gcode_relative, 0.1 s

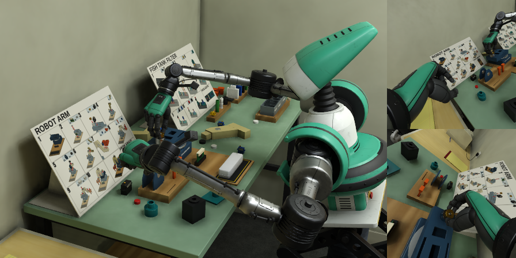R 646 -3 131, 0 -1 -100, 15 99 -1, 19, tips 14 30 124, 23 65 125, 6 63 125, -10 40 60, -21 40 55. L 491 409 235, 26 -46 -85, -86 30 -42, 9, tips 15 -30 124, 15 -64 125, 6 -43 74, -9 -40 66, -21 -39 60. Base. Camera -121 1502 910, 36 -84 -41, -92 -40 2

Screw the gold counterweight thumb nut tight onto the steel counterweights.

T1 G91 G1 X-0.3 Y0.4 Z0.3 A0.0 B-0.1 C-9.7 S3.7
T1 M100 (thumb) 0.5 2.4 -1.5
T1 M100 (index) -0.5 -1.1 -0.6
T1 M100 (middle) 0.0 -1.1 -0.6
T1 M100 (ring) 0.1 0.5 -1.3
T1 M100 (little) -0.3 0.0 -1.4
T2 G91 G1 X0.0 Y0.0 Z0.0 A0.0 B0.0 C0.0 S9.7
